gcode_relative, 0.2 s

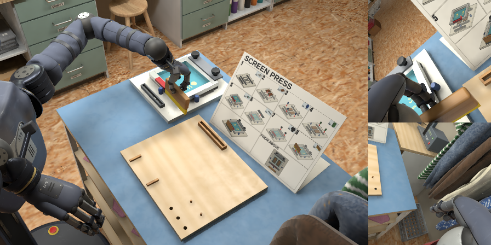R 362 -201 1199, 0 0 -100, 100 0 0, 96, tips 15 -12 123, 21 106 124, 4 106 125, -13 107 122, -28 104 102. L 476 463 993, -12 -7 -99, -72 -68 14, 15, tips 15 -31 124, 24 -61 125, 6 -61 125, -10 -42 56, -22 -41 51. Base. Camera 659 -585 1933, -10 68 -72, 99 15 0

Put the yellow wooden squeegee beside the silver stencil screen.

T2 G91 G1 X-38.4 Y27.8 Z-1.6 A-1.2 B2.2 C0.3 S0.6
